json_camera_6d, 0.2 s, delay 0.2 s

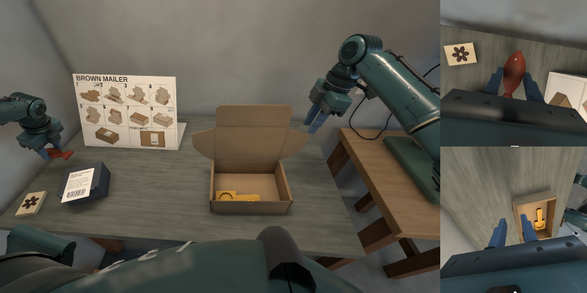R 270 -64 545, -17 70 70, 0 71 -71, 29. L -600 16 650, -34 61 71, 15 -71 69, 42. Base. Head 15 46. Camera 588, 0 -70 -72
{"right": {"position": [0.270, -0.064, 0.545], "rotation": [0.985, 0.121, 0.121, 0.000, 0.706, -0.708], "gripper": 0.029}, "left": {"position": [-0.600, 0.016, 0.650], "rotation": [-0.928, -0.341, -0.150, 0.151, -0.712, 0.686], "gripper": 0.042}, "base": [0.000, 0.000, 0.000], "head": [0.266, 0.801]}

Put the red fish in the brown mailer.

{"right": {"position": [0.269, -0.064, 0.545], "rotation": [0.985, 0.121, 0.120, 0.000, 0.706, -0.708], "gripper": 0.029}, "left": {"position": [-0.592, 0.017, 0.649], "rotation": [-0.933, -0.323, -0.161, 0.129, -0.715, 0.687], "gripper": 0.030}, "base": [0.000, 0.000, 0.000], "head": [0.265, 0.801]}
